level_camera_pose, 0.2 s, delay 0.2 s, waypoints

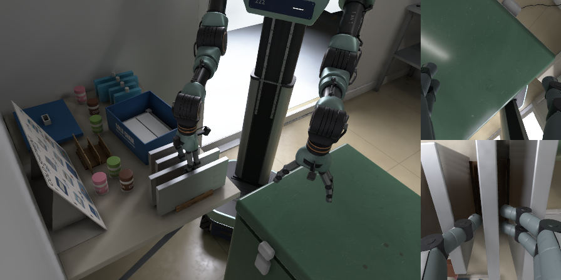R -26 821 808, -1 100 0, 56 1 -83, 22, tips 0 -20 145, 12 19 146, -12 19 146. L 310 720 640, 0 100 0, -93 0 35, 126, tips 0 75 145, 12 -74 147, -12 -74 147. Base. Camera 1806, 4 66 75, 100 -7 0
R494705452499600500556501417022t500500500i500500500m500500500 L578680410500600500407500535126t500500500i500500500m500500500 B500500500

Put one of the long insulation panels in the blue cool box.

R494706452499600500556501417000t500516495i500488497m500488497 L577680410500600500407500535126 B500500501
